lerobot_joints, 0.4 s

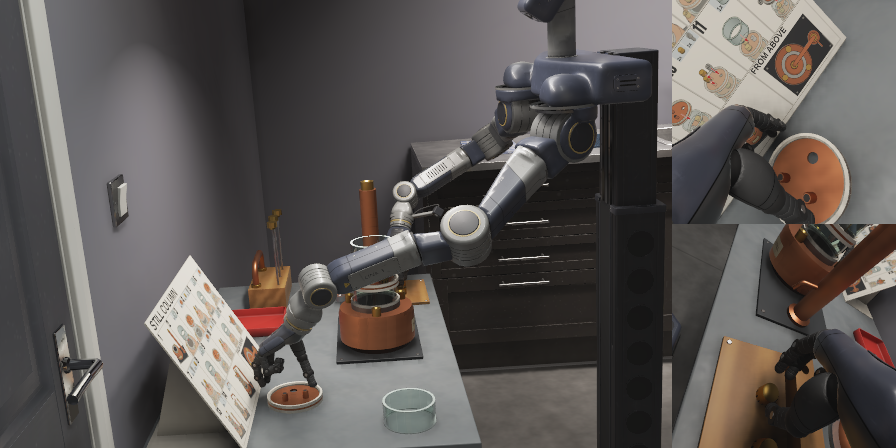R joints 80 66 -115 83 112 -48 -81, 405 -283 45, 2 5 -100, 35 93 5, 36, tips 15 22 124, 24 72 125, 6 72 125, -10 40 66, -22 39 59. L joints 28 60 -60 23 74 -47 -42, 673 308 36, -8 3 -100, -91 40 8, 96, tips 15 9 124, 23 -102 125, 6 -103 126, -10 -40 66, -21 -39 60. Torso joints 613. Base. Camera 487 1875 753, 4 -97 -24, -100 -2 -8
{"right_j1.pos": 79.5, "right_j2.pos": 66.1, "right_j3.pos": -115.2, "right_j4.pos": 82.6, "right_j5.pos": 111.7, "right_j6.pos": -48.4, "right_j7.pos": -81.5, "right_grip.pos": 37, "right_thumb_x.pos": 14.6, "right_thumb_y.pos": 21.8, "right_thumb_z.pos": 124.1, "right_index_x.pos": 23.6, "right_index_y.pos": 72.3, "right_index_z.pos": 125.4, "right_middle_x.pos": 6.2, "right_middle_y.pos": 72.4, "right_middle_z.pos": 125.4, "right_ring_x.pos": -10.1, "right_ring_y.pos": 40.2, "right_ring_z.pos": 65.8, "right_little_x.pos": -21.7, "right_little_y.pos": 38.6, "right_little_z.pos": 59.2, "left_j1.pos": 27.6, "left_j2.pos": 60.1, "left_j3.pos": -60.2, "left_j4.pos": 23.2, "left_j5.pos": 73.9, "left_j6.pos": -46.7, "left_j7.pos": -41.6, "left_grip.pos": 100, "left_thumb_x.pos": 14.6, "left_thumb_y.pos": 9.2, "left_thumb_z.pos": 123.9, "left_index_x.pos": 23.4, "left_index_y.pos": -102.4, "left_index_z.pos": 125.4, "left_middle_x.pos": 6.3, "left_middle_y.pos": -103.1, "left_middle_z.pos": 125.8, "left_ring_x.pos": -10.2, "left_ring_y.pos": -40.4, "left_ring_z.pos": 65.9, "left_little_x.pos": -21.1, "left_little_y.pos": -38.9, "left_little_z.pos": 59.5, "t1.pos": 613.4, "forward.pos": 0.0, "left.pos": 0.0, "turn_left.pos": 0.0}

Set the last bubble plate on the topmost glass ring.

{"right_j1.pos": 79.5, "right_j2.pos": 66.1, "right_j3.pos": -115.2, "right_j4.pos": 82.6, "right_j5.pos": 111.7, "right_j6.pos": -48.4, "right_j7.pos": -81.5, "right_grip.pos": 37, "right_thumb_x.pos": 14.8, "right_thumb_y.pos": 21.6, "right_thumb_z.pos": 124.1, "right_index_x.pos": 23.4, "right_index_y.pos": 72.3, "right_index_z.pos": 125.3, "right_middle_x.pos": 6.2, "right_middle_y.pos": 72.5, "right_middle_z.pos": 125.4, "right_ring_x.pos": -10.1, "right_ring_y.pos": 40.1, "right_ring_z.pos": 65.8, "right_little_x.pos": -21.3, "right_little_y.pos": 38.9, "right_little_z.pos": 58.4, "left_j1.pos": 24.5, "left_j2.pos": 59.6, "left_j3.pos": -57.7, "left_j4.pos": 16.8, "left_j5.pos": 76.0, "left_j6.pos": -43.8, "left_j7.pos": -47.1, "left_grip.pos": 100, "left_thumb_x.pos": 14.5, "left_thumb_y.pos": 9.3, "left_thumb_z.pos": 124.0, "left_index_x.pos": 23.4, "left_index_y.pos": -103.4, "left_index_z.pos": 125.1, "left_middle_x.pos": 6.3, "left_middle_y.pos": -102.5, "left_middle_z.pos": 125.8, "left_ring_x.pos": -10.2, "left_ring_y.pos": -40.4, "left_ring_z.pos": 66.0, "left_little_x.pos": -21.6, "left_little_y.pos": -38.9, "left_little_z.pos": 59.7, "t1.pos": 613.4, "forward.pos": 0.1, "left.pos": -0.1, "turn_left.pos": 0.0}
